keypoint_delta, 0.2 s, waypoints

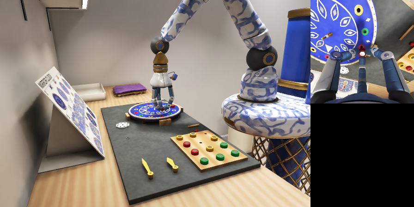R 16 271 830, 0 100 -1, 27 0 -96, 15, tips 0 -16 146, 14 8 146, -12 7 146. Base. Camera 1176, -1 29 96, 100 4 0

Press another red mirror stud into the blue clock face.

R499506500493501519505501480t500536472i459475457m540477458 B500500500
